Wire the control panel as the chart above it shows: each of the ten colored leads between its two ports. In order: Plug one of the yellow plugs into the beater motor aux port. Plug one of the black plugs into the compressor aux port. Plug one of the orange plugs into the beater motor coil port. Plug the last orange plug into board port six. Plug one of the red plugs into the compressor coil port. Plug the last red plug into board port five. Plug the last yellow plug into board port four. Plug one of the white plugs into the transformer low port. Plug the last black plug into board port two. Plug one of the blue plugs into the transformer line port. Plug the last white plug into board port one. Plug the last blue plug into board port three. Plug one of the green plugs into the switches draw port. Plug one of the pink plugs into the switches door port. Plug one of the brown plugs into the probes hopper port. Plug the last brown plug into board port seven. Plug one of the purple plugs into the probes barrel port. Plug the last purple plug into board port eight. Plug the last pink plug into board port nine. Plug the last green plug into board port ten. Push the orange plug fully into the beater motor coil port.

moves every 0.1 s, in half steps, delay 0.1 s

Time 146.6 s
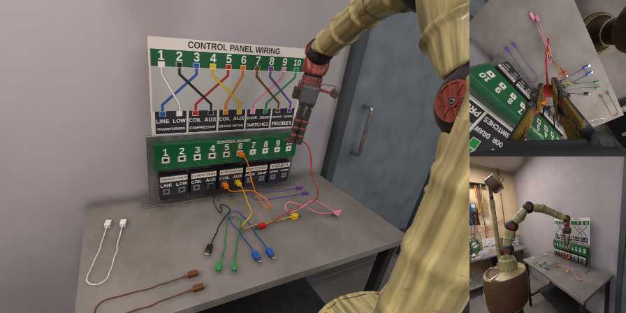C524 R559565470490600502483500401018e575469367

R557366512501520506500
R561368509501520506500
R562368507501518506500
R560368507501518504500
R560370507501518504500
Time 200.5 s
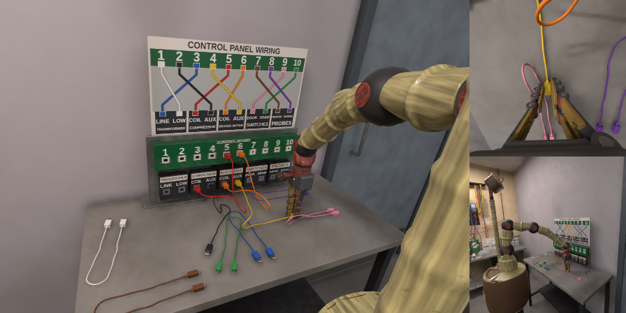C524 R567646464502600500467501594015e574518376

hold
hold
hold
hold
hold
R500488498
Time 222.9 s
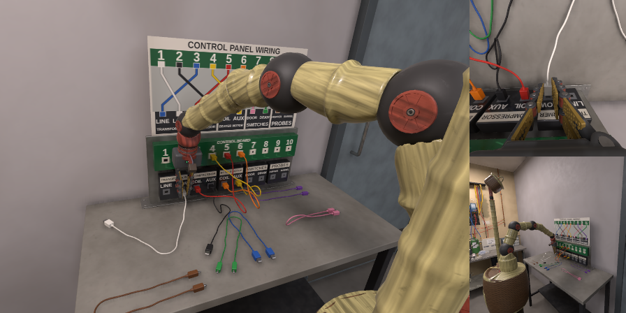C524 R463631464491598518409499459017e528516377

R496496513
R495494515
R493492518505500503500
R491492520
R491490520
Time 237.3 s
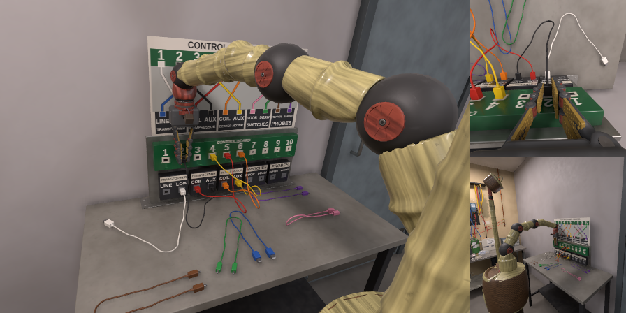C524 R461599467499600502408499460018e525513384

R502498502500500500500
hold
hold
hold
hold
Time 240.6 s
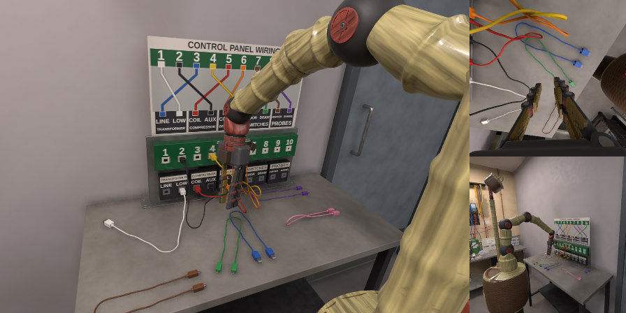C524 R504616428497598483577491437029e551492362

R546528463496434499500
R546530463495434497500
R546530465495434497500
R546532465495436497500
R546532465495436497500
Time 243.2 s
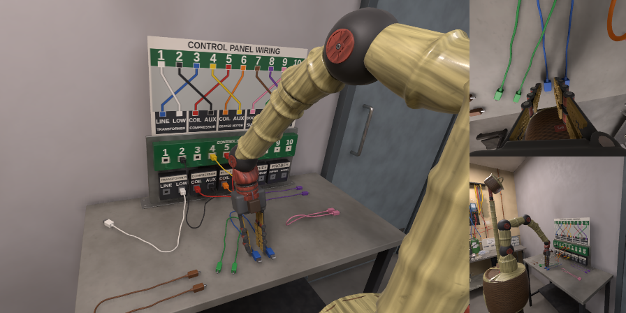C524 R526642412521597486592486538029e550499361

R502506500
R502510500500500502500
R502510500
R504508497
R504508497
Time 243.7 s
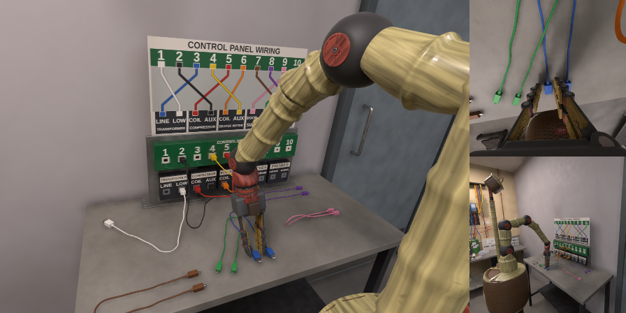C524 R526645412520597486592486538029e549500362

R504506499
R502502500
hold
R502498500500500500471
hold
hold
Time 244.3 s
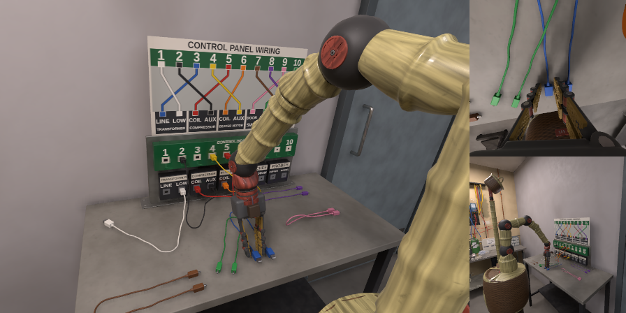C524 R526646412520597486592486538029e549501363

R502496498
hold
hold
hold
hold
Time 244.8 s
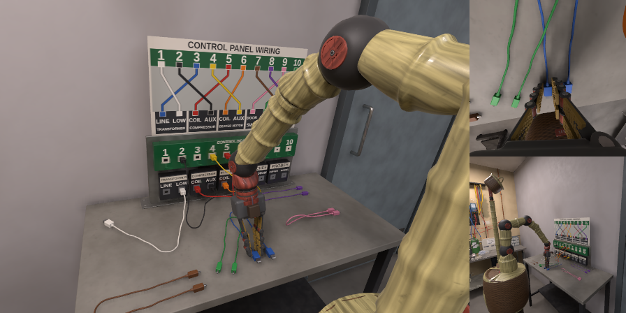C524 R526646412521597486592486538019e549501363

hold
hold
R502496500502510502500
R504496499502520502500
R504496499502516502500
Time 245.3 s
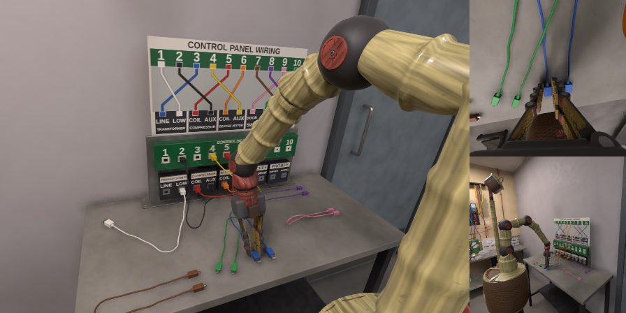C524 R526646412519597485593486533018e550501363

R502496500502506500510
R502496498500502500507
hold
hold
R502498500
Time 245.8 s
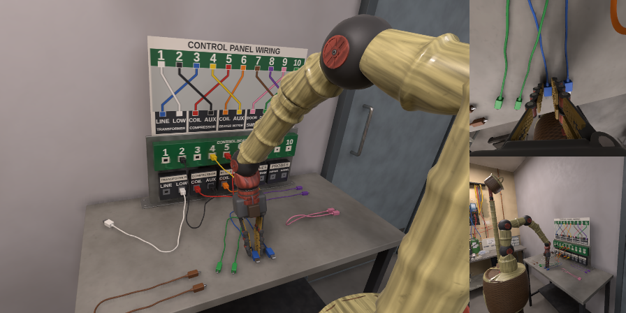C524 R526646412518597485595486528018e550501363

hold
R502496498500498500500
R504496497500488500500
R503496495498480498500
R503498495498484498500
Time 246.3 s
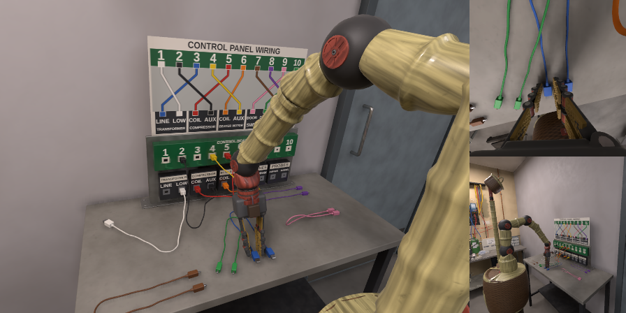C524 R526646412519597485593486533025e549501362

hold
hold
R502496500500500502475
hold
hold
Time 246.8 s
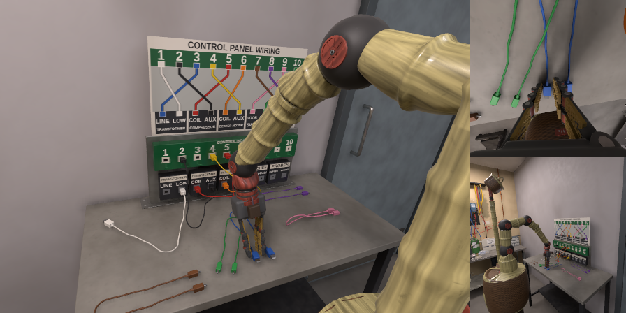C524 R526646412520597486592486538025e549501362

hold
hold
hold
hold
hold
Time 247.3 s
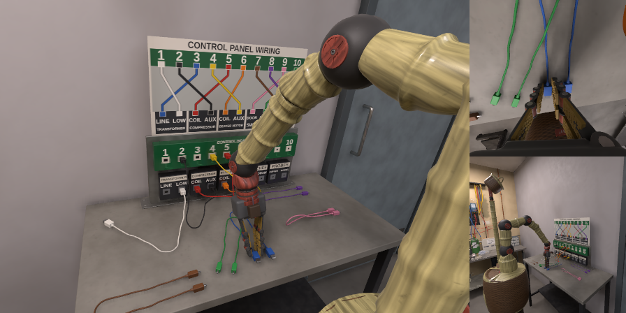C524 R526646412520597486592487538018e549501362

hold
hold
R504482497
R502466498500504500500
R494448501500518500500
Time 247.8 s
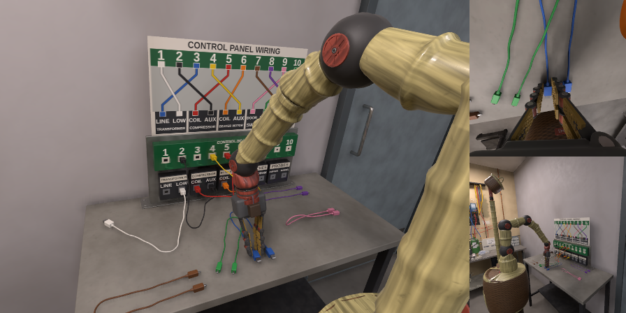C524 R526643412520597486592487537018e550499361

R487438504500536500500
R472436511500550502500
R460442515499560504500
R451452519499566504500
R445458522499568504500
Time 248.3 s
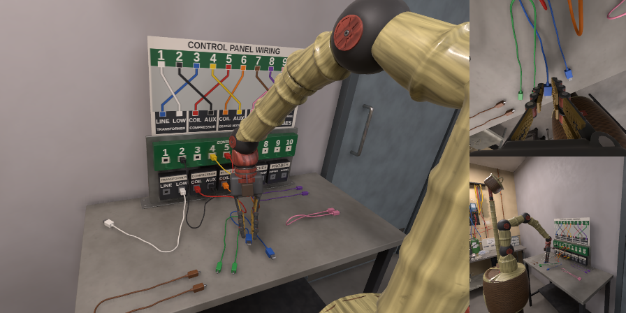C524 R518629415510597479599488493018e551494361

R441464523501566504500
R439468523503566504500
R439470523503566504500
R438472526503566506500
R438476526503566506500
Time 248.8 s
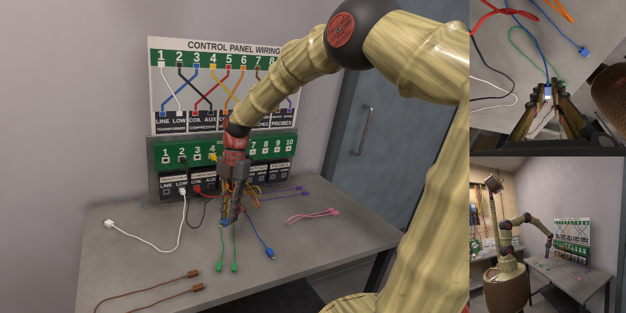C524 R501622421495598479578490438018e549493363

R438478526503566504500
R436476526503566504500
R436478526503566504500
R438478526505566503500
R438476528504566501500
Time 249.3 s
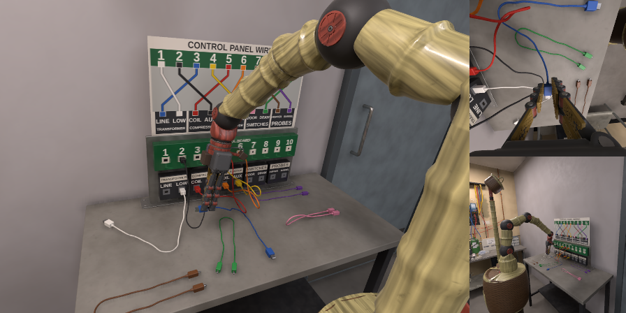C524 R484617429483598488530493405018e546493363

R438478528504566501500
R438482528504566501500
R436486528504566501500
R436488528504566501500
R438496530504566501500
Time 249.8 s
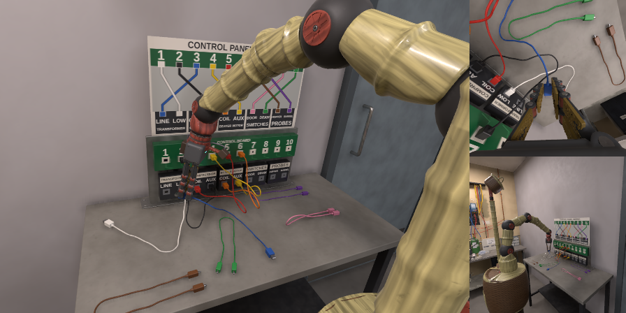C524 R467614436481598502472496404018e538494363

R443506531504568501500
R452524529504568501500
R465540529504566499500
R477552529502566500500
R487558529502564500500
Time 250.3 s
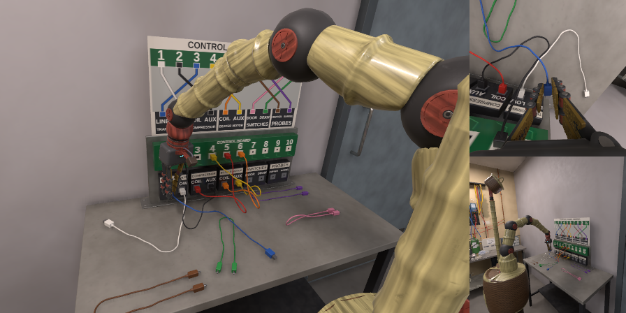C524 R455622444487598514422499437018e528502367

R490550532502550500500
R490536536504532499500
R492520534502516500500
R494510523502508500500
R497500515
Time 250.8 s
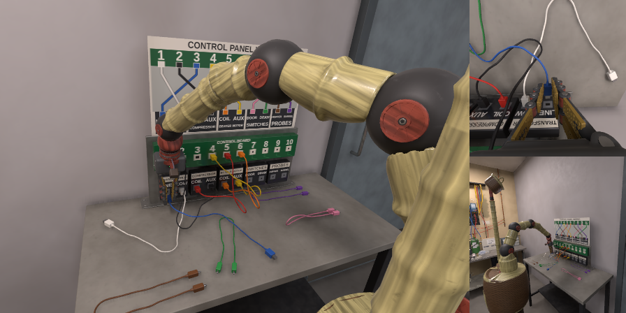C524 R451631453493598518408501460018e521512373

R499498508
R501496504500500502500
hold
R502498500
hold
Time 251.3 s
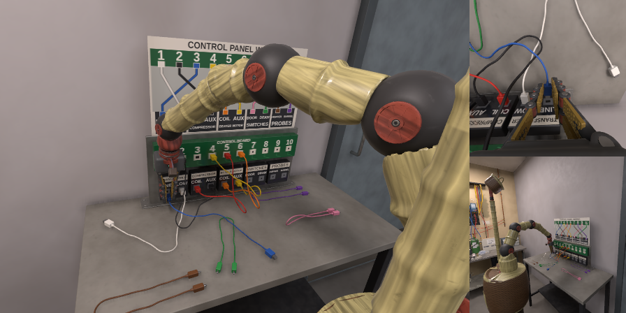C524 R451631454492598518408500461018e521513374

hold
hold
R504494499
R502494502
R503494504
R503496504500498500500
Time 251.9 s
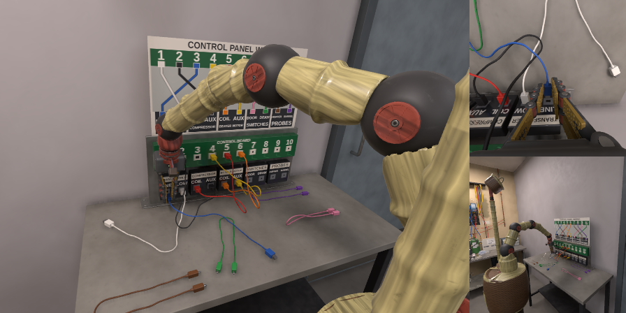C524 R451631455492598518408500461018e521513374

R501496504
R501494504
hold
R504494499500500502500
hold
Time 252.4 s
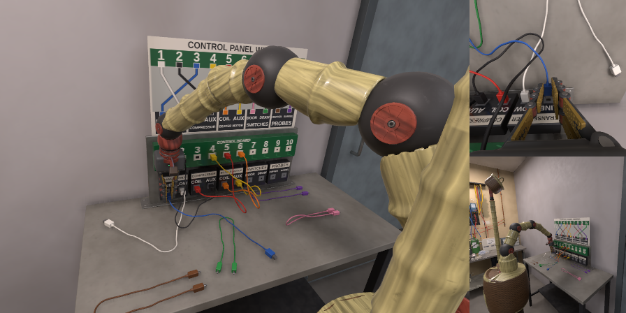C524 R451631456492598518408500460018e521514375

hold
Re495526505
hold
hold
hold
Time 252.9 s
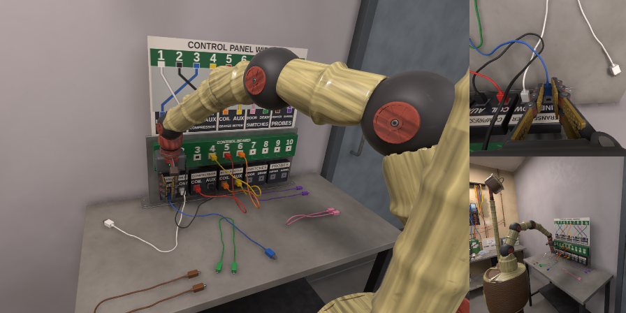C524 R451631456492598518408500460018e521514375

R502496500497496505500
R500496502493492507500
R503496504493492507500
hold
R501496504
